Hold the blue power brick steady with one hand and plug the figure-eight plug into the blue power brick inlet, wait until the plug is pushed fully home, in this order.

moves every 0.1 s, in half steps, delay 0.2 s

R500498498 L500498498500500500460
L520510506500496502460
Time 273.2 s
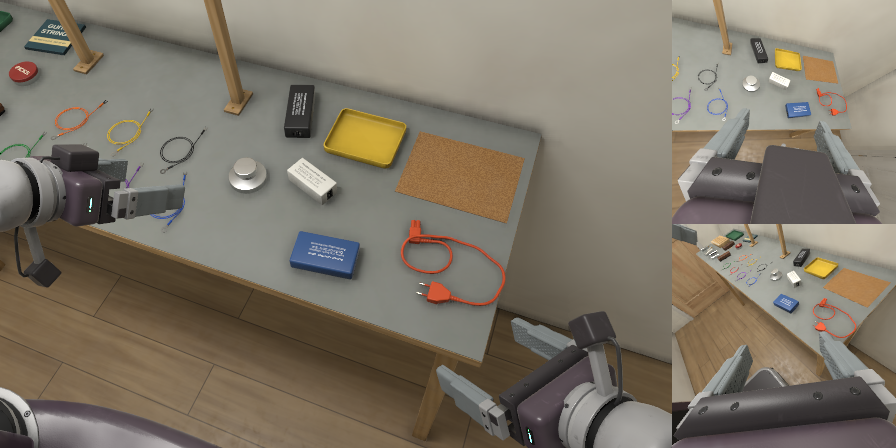C557 R535644304453560565584508554094e557541262 L439633356549565558583484447094e413528305

L551526517501492504467
L580540527499490504500
R500500500 L596546531499488506500
L602550532501486506500
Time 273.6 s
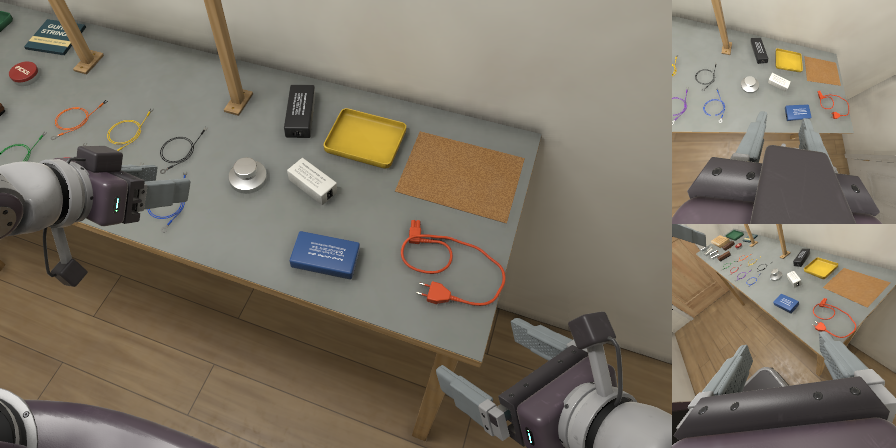C557 R535644303453560565584508553094e557541262 L448638360545566560586486451048e421532309

L604550531501486506500
L604548531501486506500
L603548529499486506500
L601550530499486506500
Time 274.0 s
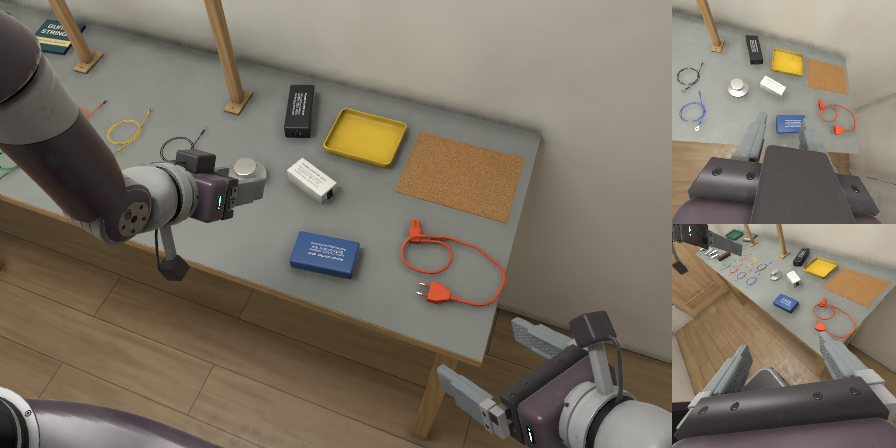C557 R535644304453560565584508553094e557541262 L470648367536568564591490460048e441542314

L604550531501486506500
L604550533501486504500
L604548533501486504500
L604548531501486506500
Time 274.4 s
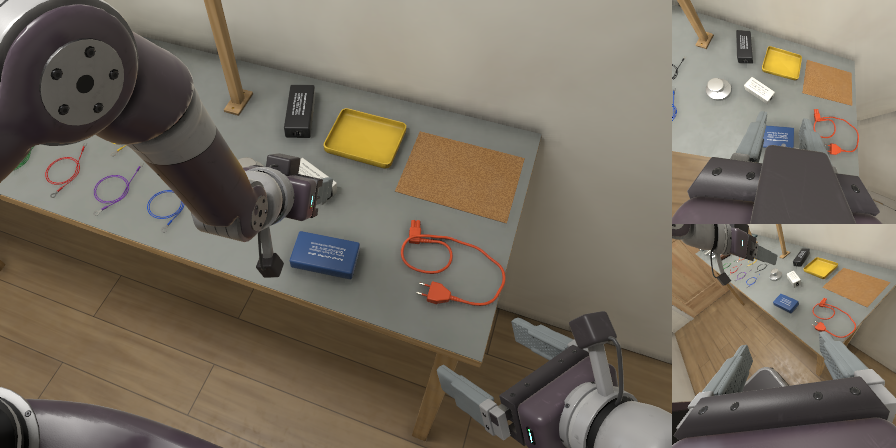C557 R535644304453560565584508553094e557541262 L492659374526570567595494470048e460555316

L604550531501486506500
L601556530501486504500
L595564529501486504500
L577574523501488504500
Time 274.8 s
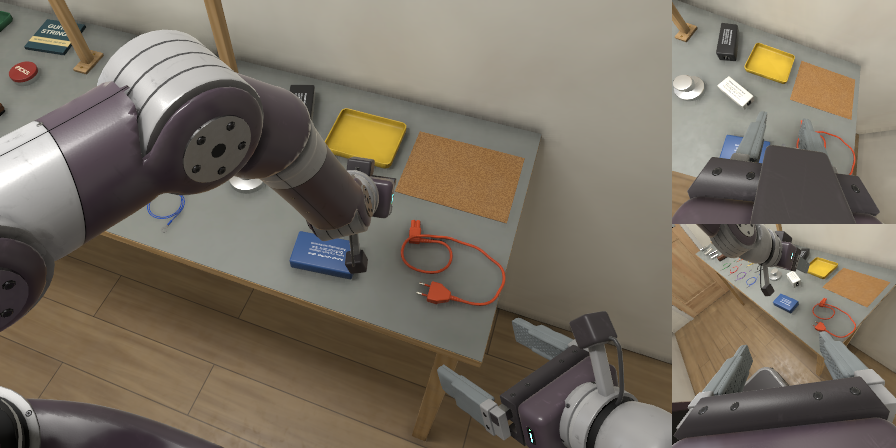C557 R535644304453560565584508553094e557541262 L513671381515570569598498480048e476571317

L552584512500494502500
L526580506500498500500
L509568502
L500544500
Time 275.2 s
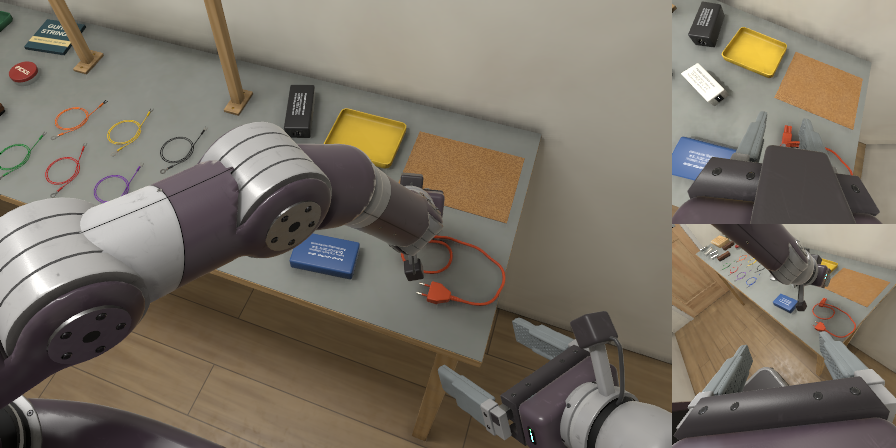C557 R535644304453560565584508553094e557541262 L525687385509571570599501487048e483594317

L500520498
hold
L498498499
hold
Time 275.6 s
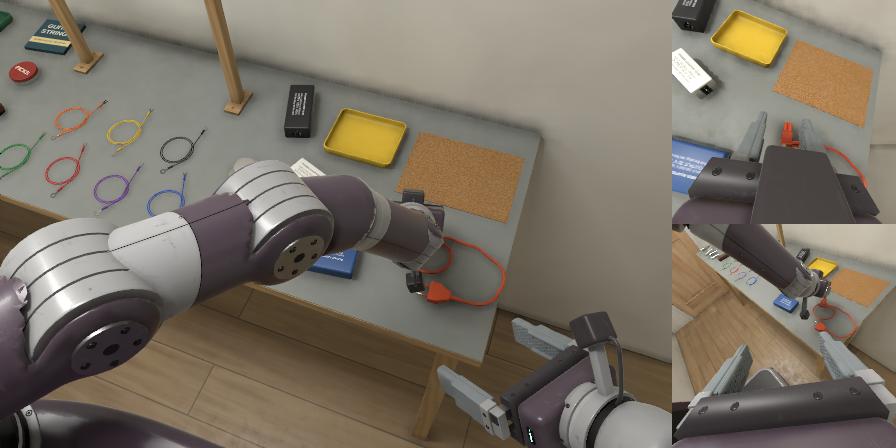C557 R535644304453560565584509554094e557541262 L526693385509571570599500487048e483601317

hold
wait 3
L498496499
hold
L496496499
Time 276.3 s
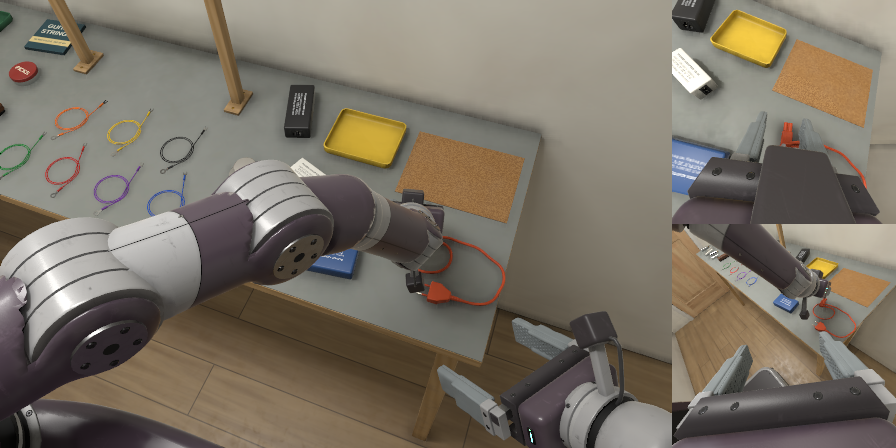C557 R535644304453560565584509554094e557541262 L526693385510571570599500486048e483600317

hold
hold
L510520498500498500488
L521542495
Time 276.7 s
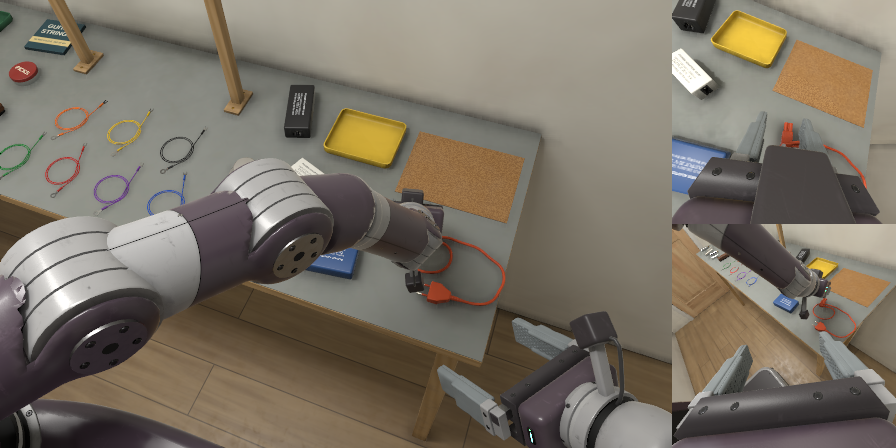C557 R535644304453560565584509554094e557541262 L525693385510571570599500486048e483600317

L517550494
L508540498502500500496
L502530500
L500522498
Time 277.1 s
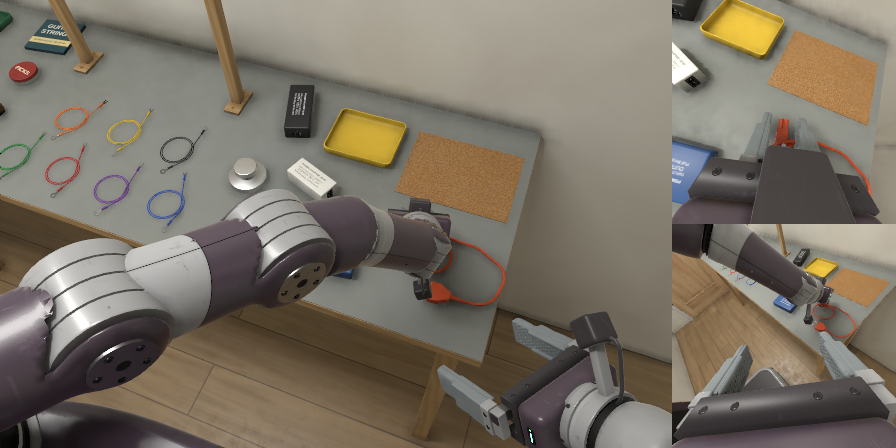C557 R535644304453560565584509553094e557541262 L529701384508571570599501488031e482614314

L498512499
L498504499
hold
L498498499500500498468
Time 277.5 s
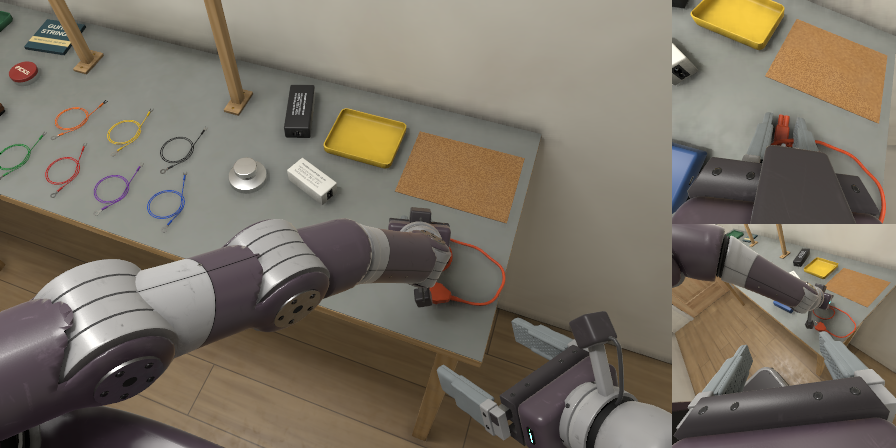C557 R535644304453560565584509554094e557541262 L529705384508571570599500488032e481619313

hold
hold
hold
hold
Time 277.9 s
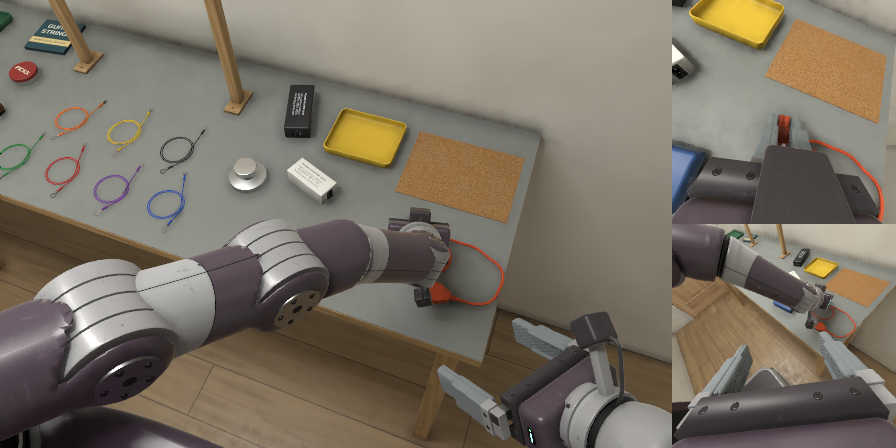C557 R535644304453560565584509554094e557541262 L529705384509571570599500488019e481619314

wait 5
L491496514
L483492531
L471478544500504500500
L465460545500510500500
L463442525500518500500
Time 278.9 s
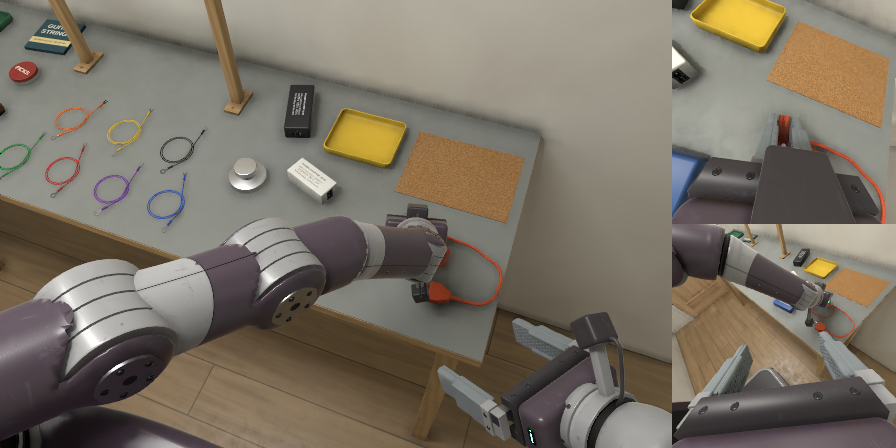C557 R535644304453560565584509554094e557541262 L527705389509571570599500487019e479617317

L466436502500522500500
L477454491498516500500
hold
hold
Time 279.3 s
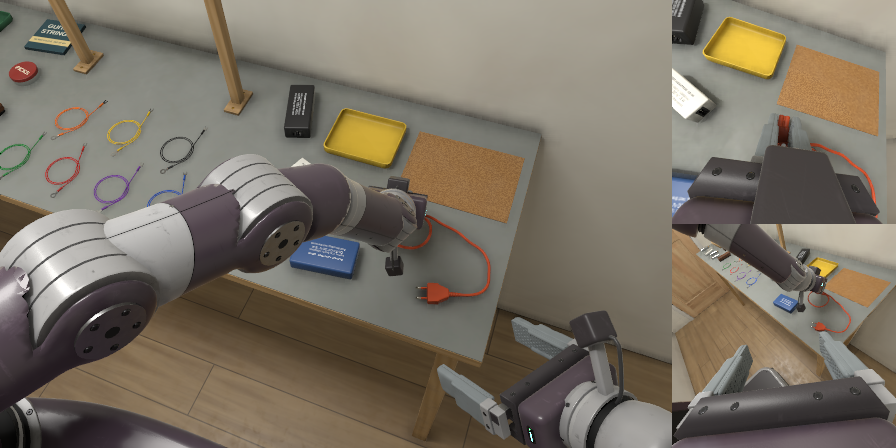C557 R535644304453560565584509554094e557541261 L521694393519570569597500474019e477599323

hold
hold
hold
L480492474502512500500
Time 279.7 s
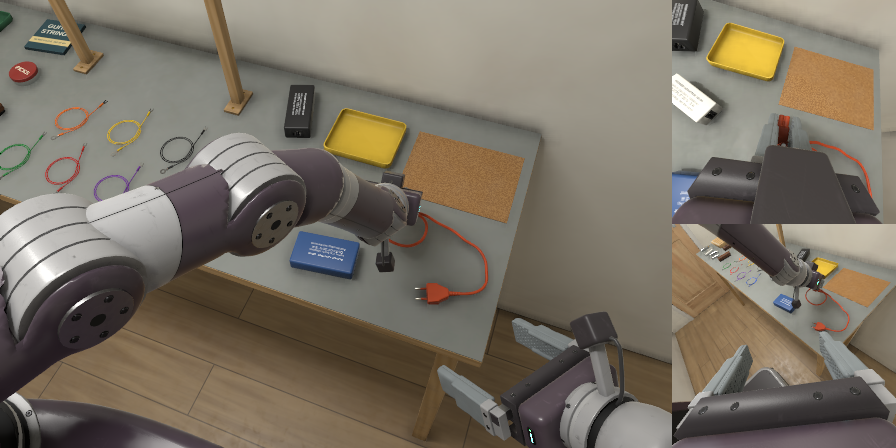C557 R535644304453560565584509554094e557541262 L520693393519571568596500473019e477598323

L462490449502526500500
L454488435500540500500
R493500504500498498500 L451490431498550500500
R477514532499490494500 L453490429498554500500
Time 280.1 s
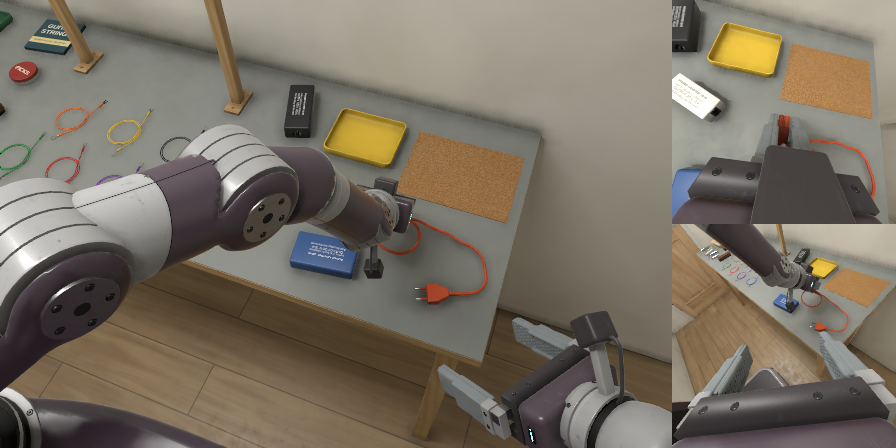C557 R535644304453560565584509554094e557541262 L516692387527570566592500462019e472591322

R460530565496480491500 L451492429498554499500
R447540588495472489500 L446492437498554499500
R441542600495468487500 L440492444498556499500
R437544601494468485500 L433492458498556499500
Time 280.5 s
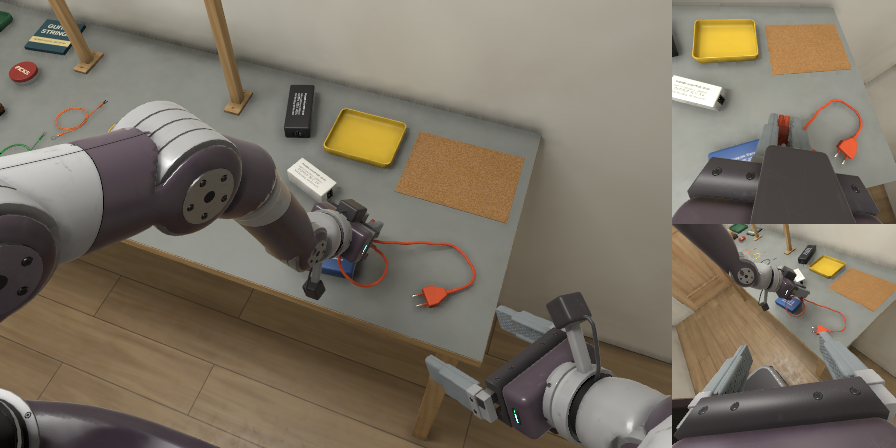C557 R530648313449563559579506561094e551545275 L506690372549570552572501431019e460584323

R439544600496468484500 L426494474498556499500
R439544600497468486500 L424496493498556499500
R440544602497468486500 L424498507500556498500
R442546604497468486500 L422500516500554498500
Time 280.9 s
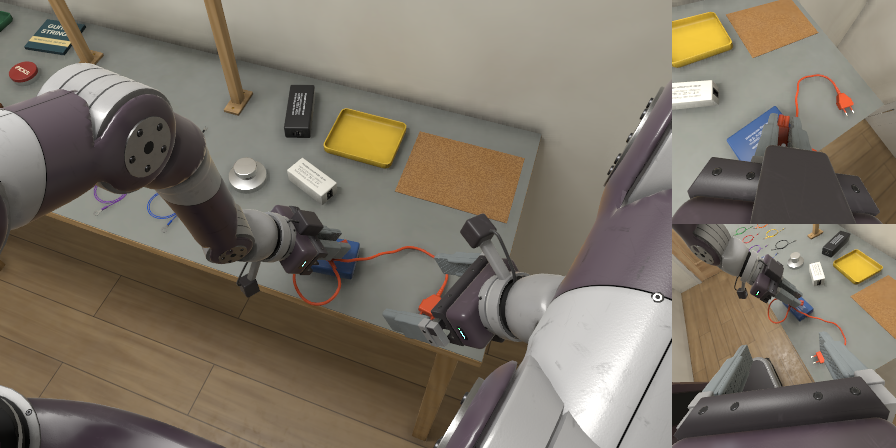C557 R517658334443570543562502578094e539553294 L492689365564571529540500408019e444581333

R444548601497468486500 L423500520500554498500
R445554599497468486500 L421500522500554500500
R448562592497470486500 L421504522500552500500
R461576571499474488500 L423518524500540502500
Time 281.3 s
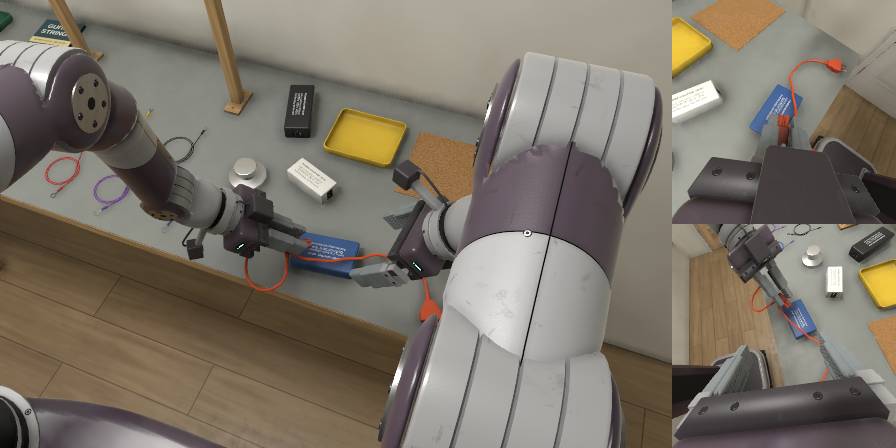C557 R504668355441577526542501591094e528567308 L476689369571570502503500400019e429585343

R475584545500480490500 L433532522500524502500
R488580521501490494500 L466542512500512500500
R497564505 L497546503
R501536498 L507532496
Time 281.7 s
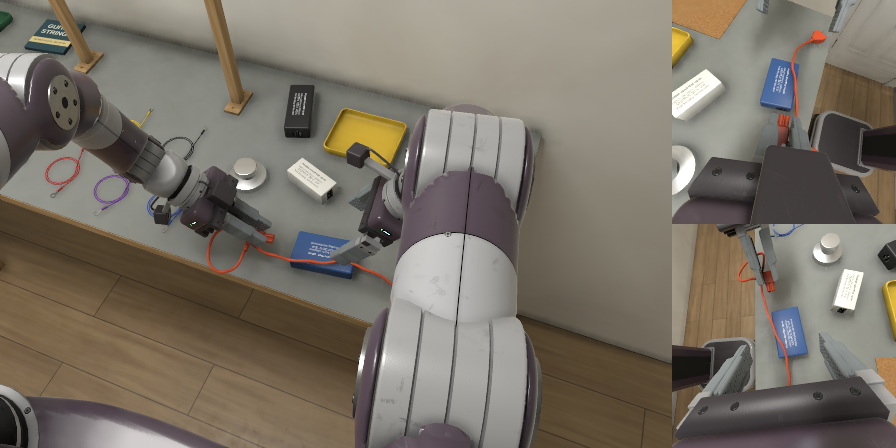C557 R497684368444582514525501597094e522588314 L462694374569570484478500402019e420595347

R503512497 L505510497
R501500498502500500500
hold
hold
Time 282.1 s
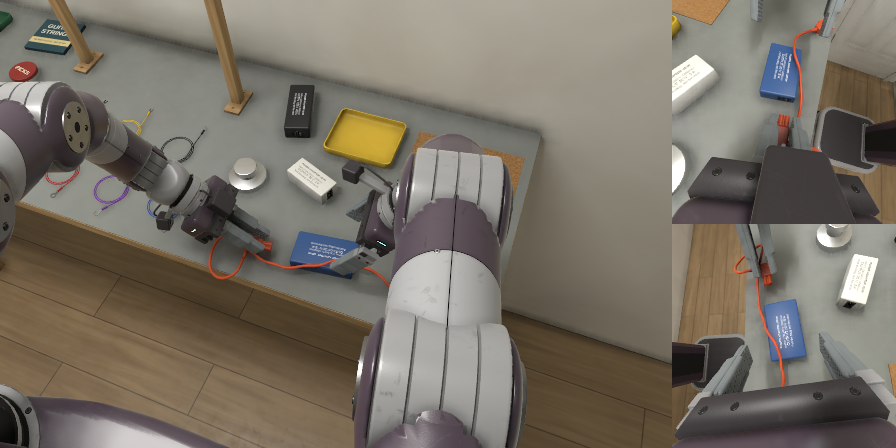C557 R496691369444582514525500597094e521593314 L462699374569570484477500403019e421599347

hold
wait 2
R501496496 L501498498
R503496495 L503498497
hold
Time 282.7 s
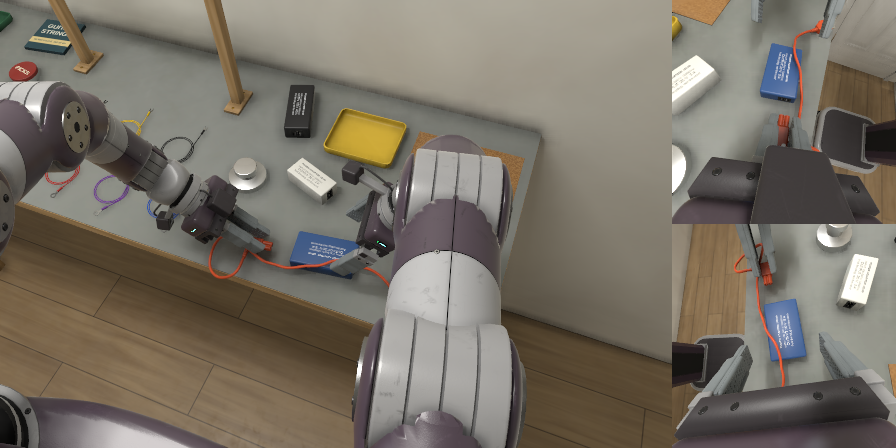C557 R496691369445582514525500597094e521593314 L462699374569570484477500403019e421599347

hold
hold
hold
R494524499500500500486
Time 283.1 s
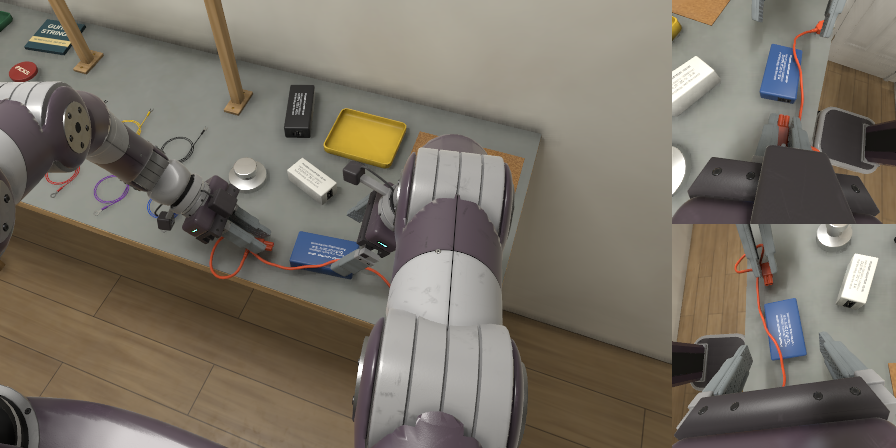C557 R497691369445582514525500597094e522593314 L463699374569570484477500403019e421599347

R490548502
R490556500
R496544499500500500496
R500534498
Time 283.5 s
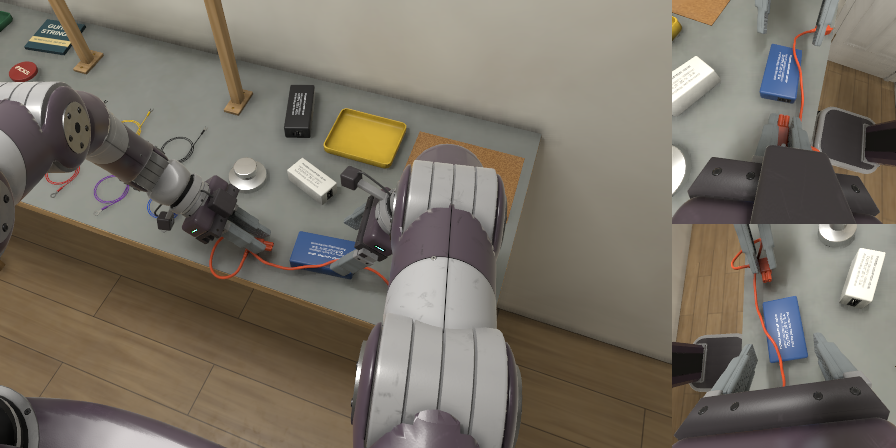C557 R495697369445582514525500597080e521601314 L463699374569570484477500403019e421599347

R501524498
R501514496
hold
R500498498
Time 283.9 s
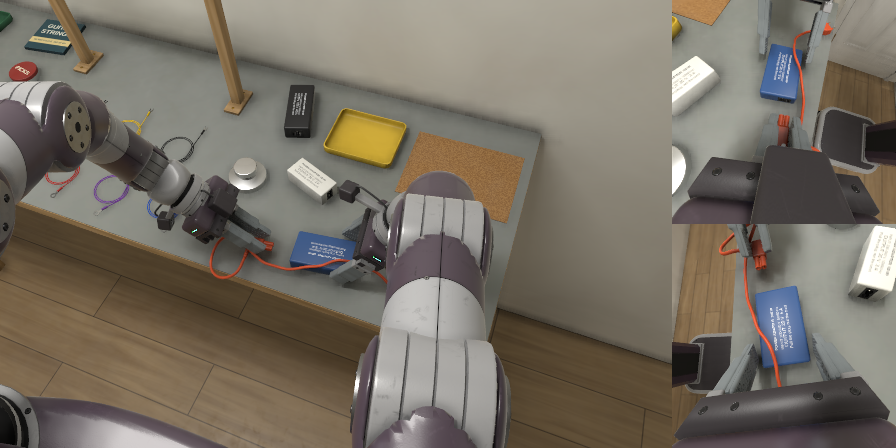C557 R495704369445582513524501597076e520608313 L463699374569570484477500403019e421599347

R500496498502500500460
R501498498502500500460
R501498498500500500460
R501498498500500500490
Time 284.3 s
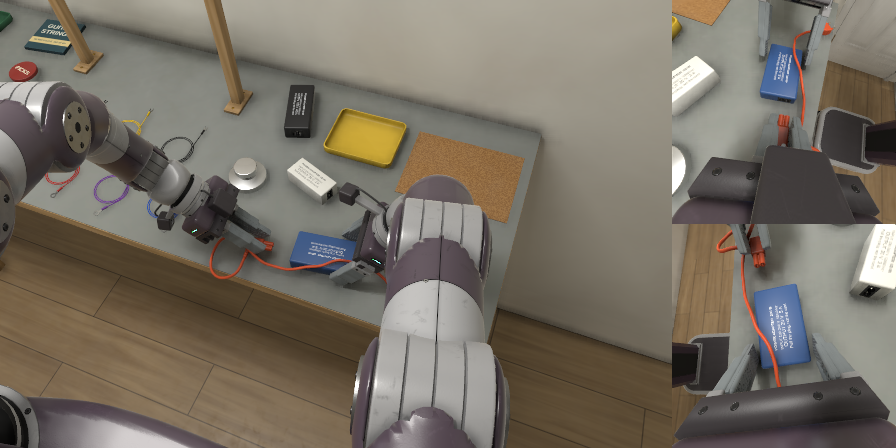C557 R495704369445582514525500597069e520608313 L463699374569570484477500403019e421599347

R499498496500500500490
R499498496500500500490
hold
hold
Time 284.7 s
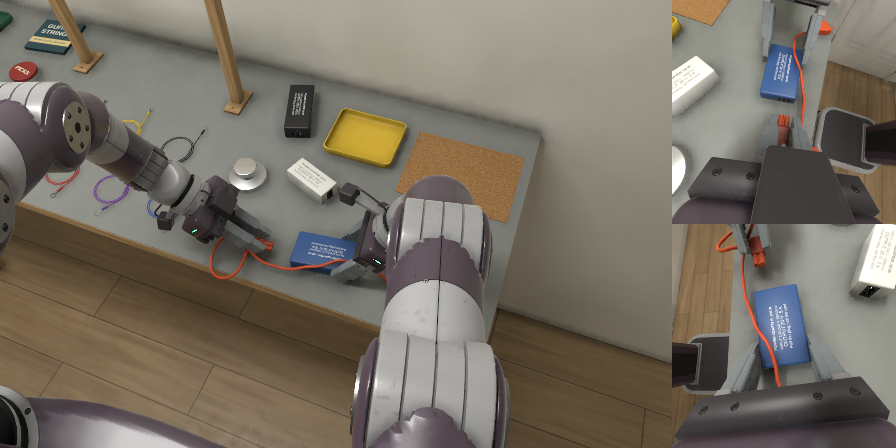C557 R495704369445582514525500597064e520608313 L463699374569570484477500403019e421599347

hold
R501498498
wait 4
L513506495
L525516494
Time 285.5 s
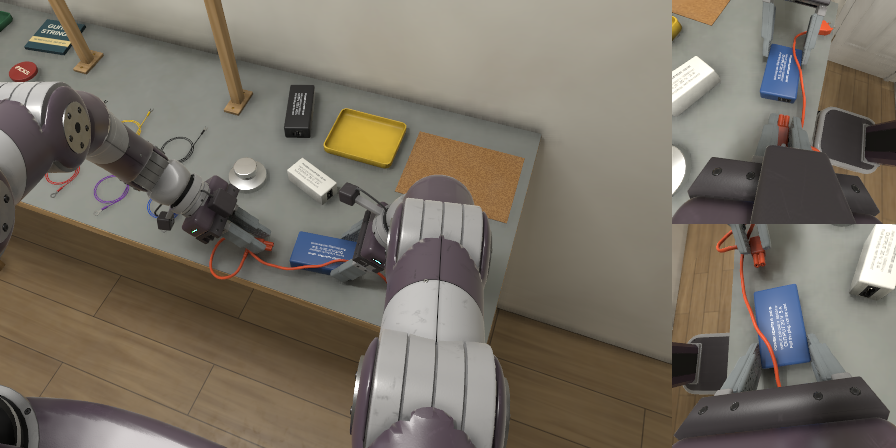C557 R495704369445582514524500597064e520608313 L463699374569570484477500403019e421600347

L529520493
L525516494
L521508493
L517502494
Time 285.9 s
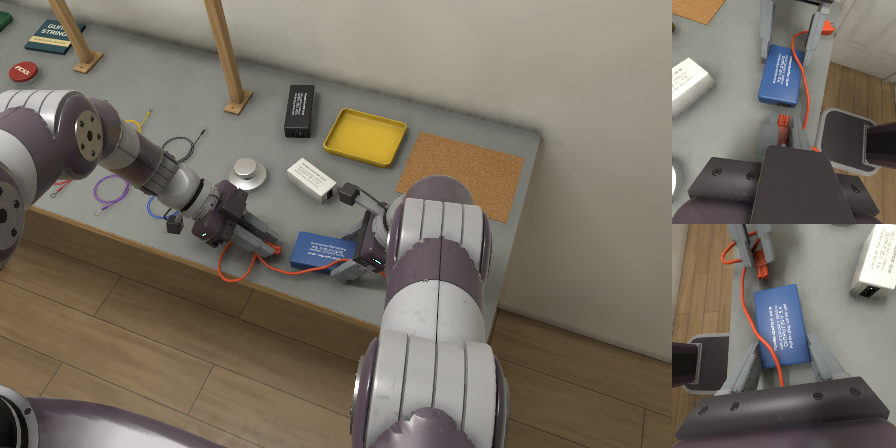C557 R495704369445582514524500597064e520608313 L467703373569570483477500403019e425603346

L516498496
L511498495
L509498496
R499498496 L509498496
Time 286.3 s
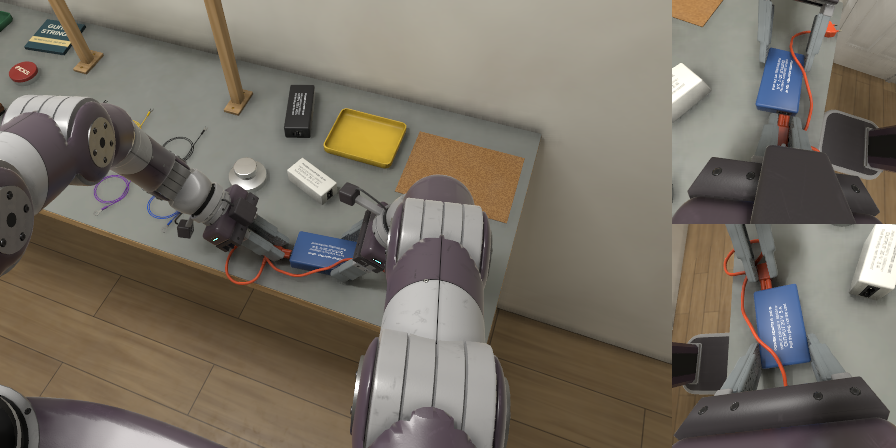C557 R495704369445582514524500597064e520608313 L471704372569570484477500403019e427604346

R497498497 L513496495
R494498499 L517496492
R492498500 L519496492500500500500
L519496492
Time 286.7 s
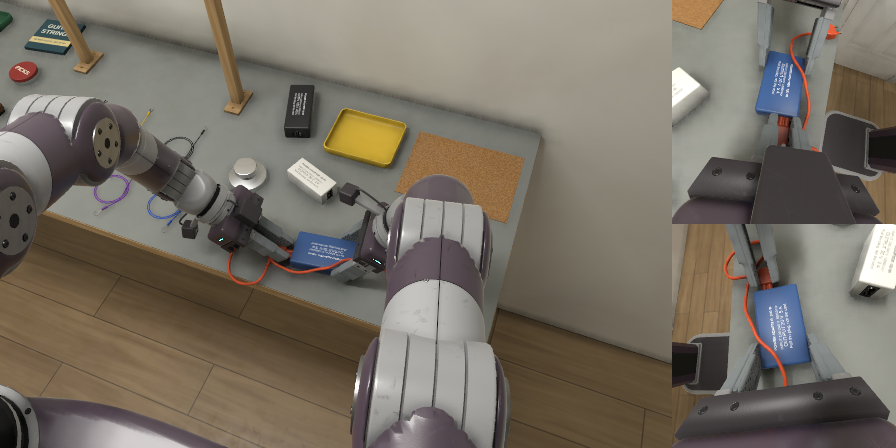C557 R495704369445582514525500597064e520608313 L473704372569571484477500403019e428603346

L511496493
R495498497 L505496495
R495498497 L501496498
R500498498 L498498499
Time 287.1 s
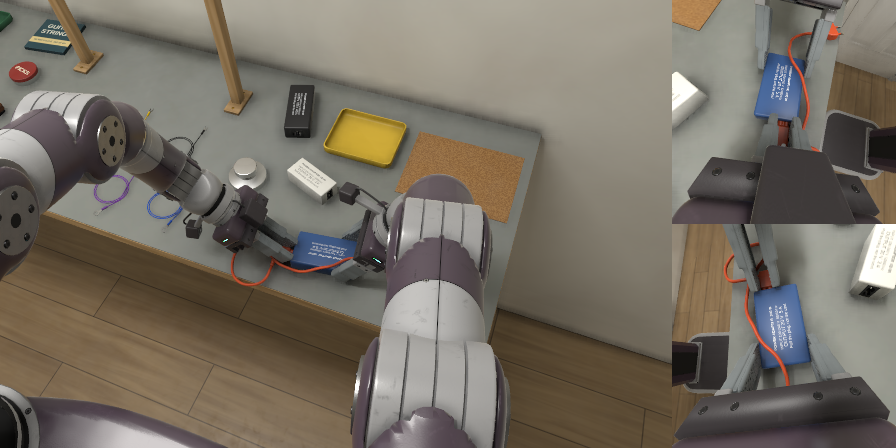C557 R495704369445582513524500597064e520608313 L474704372568572484477500403019e429602345

hold
hold
hold
hold
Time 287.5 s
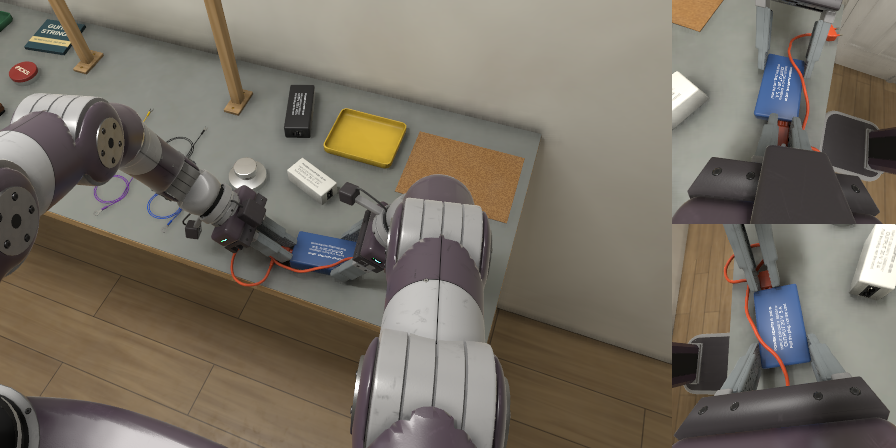C557 R495704369445582514524500597064e520608313 L474704372569571484477500403019e428603346

hold
hold
L497496497
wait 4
L500498498500500500515
L500498498500500500508
R501498496
hold
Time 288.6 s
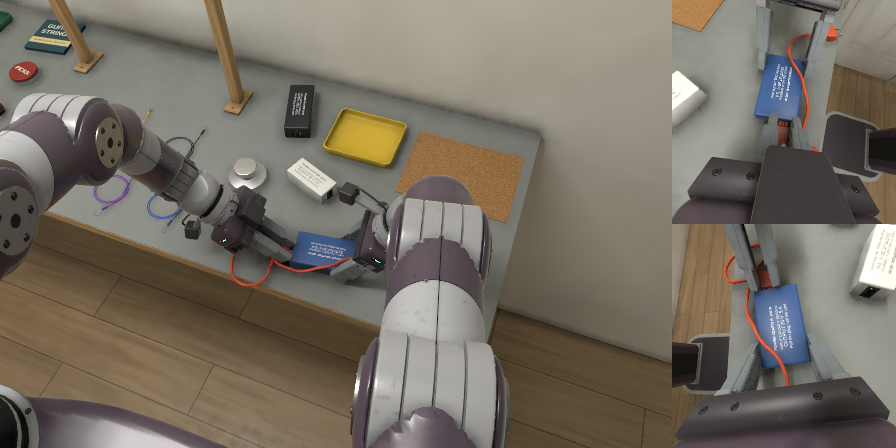C557 R495704369445582514524500597064e520608313 L473704372569571484477500403034e428603346

L499492496
L499484496
L496478499500502500500
L491478504500504500500
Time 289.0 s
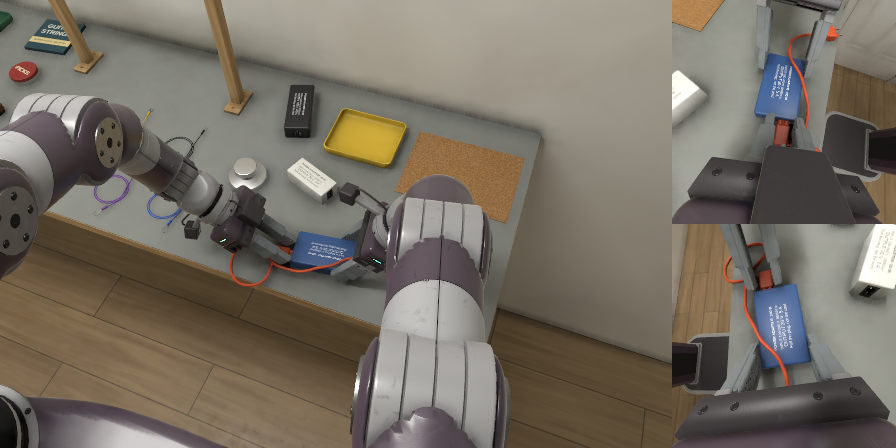C557 R495704369445582514524500597064e520608313 L473703372569571484477500403027e428602346

L487486507500504500473
L488494509
L491498506
hold
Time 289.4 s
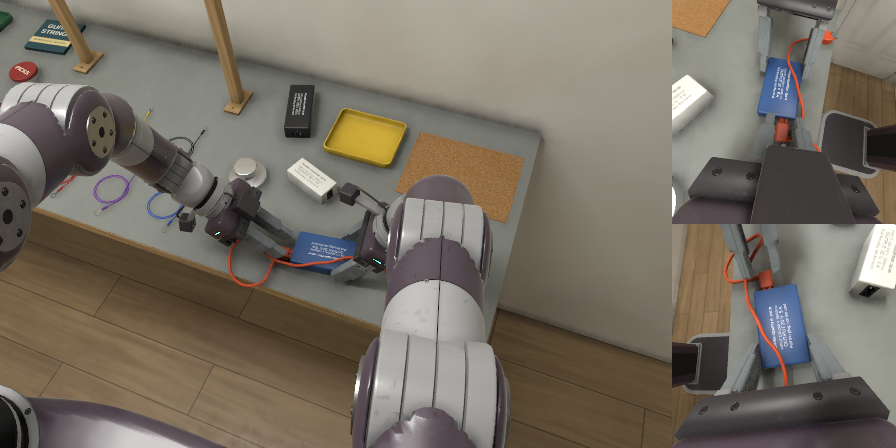C557 R495704369445582514524500597064e520608313 L471700373569571483475500403014e427600346

hold
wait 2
L496504501
L492510502
L488512503
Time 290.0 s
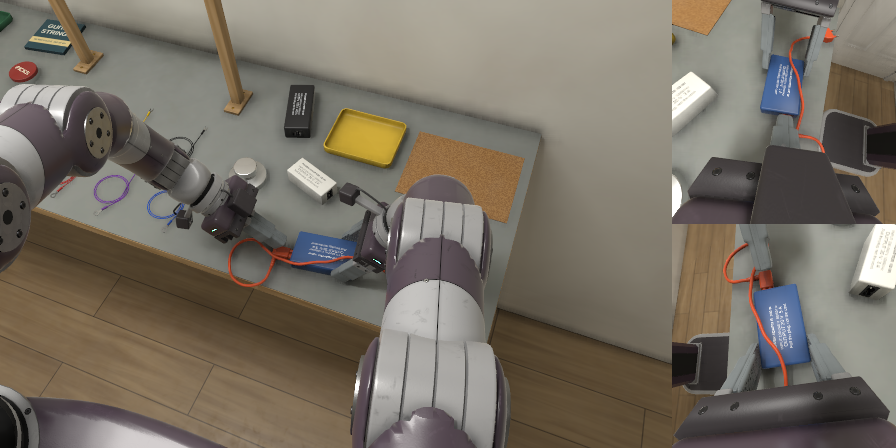C557 R495704369445582514524500597064e520608313 L470700374569571482475500403000e426601346

L488512501
L492510500
L496510499
R500498498
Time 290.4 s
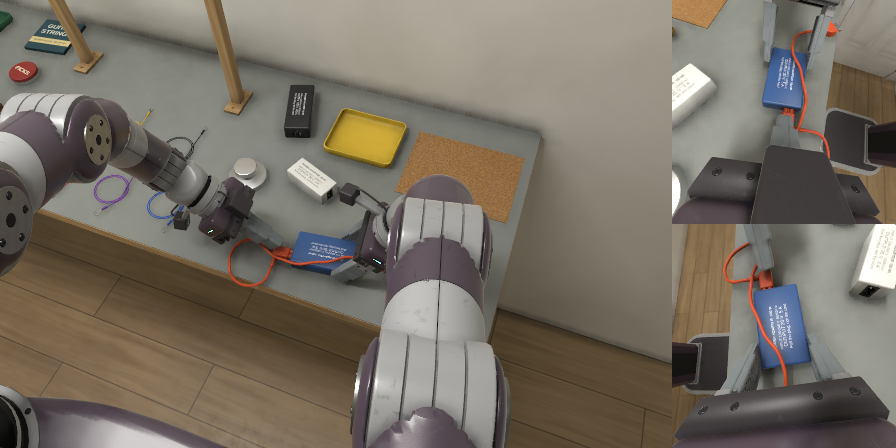C557 R495704369445582514524500597064e520608313 L468703375569570482475500403000e424605346

R498498499 L503502497
R496498499 L509500494
R492498500 L513500493
R489498498500500502500 L519500492
